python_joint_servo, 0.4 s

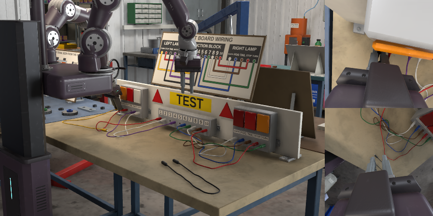R joints 40 16 18 117 17 29 -100, 332 -377 262, 10 10 -99, 70 -71 0, 21. L joints 14 44 46 74 -36 -9 23, 512 281 61, 40 0 -92, 1 -100 0, 11. Torso joints 876. Base. Camera -802 -1442 530, 67 71 -21, 73 -69 0
right.servo_j([0.702, 0.282, 0.317, 2.034, 0.293, 0.511, -1.737])
right.gripper.move(0.021)
left.servo_j([0.249, 0.764, 0.811, 1.300, -0.625, -0.165, 0.395])
left.gripper.move(0.011)
torso.move(0.876)
base.move(0.000, 0.000, 0.000)

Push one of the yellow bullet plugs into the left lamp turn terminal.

right.servo_j([0.698, 0.289, 0.315, 2.027, 0.289, 0.513, -1.728])
left.servo_j([0.238, 0.847, 0.685, 1.315, -0.696, -0.144, 0.479])
left.gripper.move(0.000)
